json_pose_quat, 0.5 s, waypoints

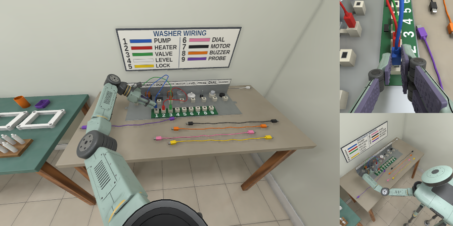R 861 48 77, -1 -79 -61, -100 2 0, 13. Base. Head -5 42. Camera 239 -7 554, 74 -6 -67, -9 -100 0
{"arm": {"position": [0.861, 0.048, 0.077], "rotation": [0.316, 0.628, -0.639, 0.310], "gripper": 0.013}, "base": [0.000, 0.000, 0.000], "head": [-0.087, 0.732]}

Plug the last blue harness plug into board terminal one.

{"arm": {"position": [0.860, 0.045, 0.060], "rotation": [0.316, 0.629, -0.639, 0.310], "gripper": 0.000}, "head": [-0.089, 0.732]}
